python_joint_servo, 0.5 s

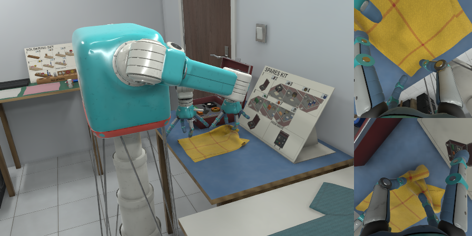R joints 70 4 -76 57 -107 68 -29, 464 73 58, 2 19 -98, 8 -98 -18, 39, tips 0 -26 123, 94 0 111, 0 26 123, -96 0 108. L joints 65 32 -91 120 -119 79 19, 268 91 57, -1 0 -100, 7 -100 0, 39, tips 0 26 123, 96 0 108, 0 -26 123, -96 0 108. Torso joints 525. Base. Camera -145 -1058 620, 29 88 -37, 94 -34 -7
right.servo_j([1.223, 0.072, -1.320, 1.002, -1.864, 1.192, -0.505])
right.gripper.move(0.039)
right.move_thumb(0.000, -0.026, 0.123)
right.move_index(0.094, 0.000, 0.111)
right.move_middle(0.000, 0.026, 0.123)
right.move_ring(-0.096, 0.000, 0.108)
left.servo_j([1.127, 0.556, -1.594, 2.100, -2.083, 1.380, 0.324])
left.gripper.move(0.039)
left.move_thumb(0.000, 0.026, 0.123)
left.move_index(0.096, 0.000, 0.108)
left.move_middle(0.000, -0.026, 0.123)
left.move_ring(-0.096, 0.000, 0.108)
torso.move(0.525)
base.move(0.000, 0.000, 0.000)

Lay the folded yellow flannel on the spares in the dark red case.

right.servo_j([1.194, 0.220, -1.297, 1.253, -1.933, 1.288, -0.076])
right.gripper.move(0.040)
right.move_thumb(0.000, -0.027, 0.123)
right.move_index(0.097, 0.000, 0.108)
right.move_middle(0.000, 0.027, 0.123)
left.servo_j([1.210, 0.637, -1.616, 2.141, -2.009, 1.329, -0.042])
left.gripper.move(0.040)
left.move_thumb(0.000, 0.027, 0.123)
left.move_index(0.095, 0.000, 0.109)
left.move_middle(0.000, -0.027, 0.123)
left.move_ring(-0.097, 0.000, 0.108)
base.move(0.000, 0.000, 0.001)
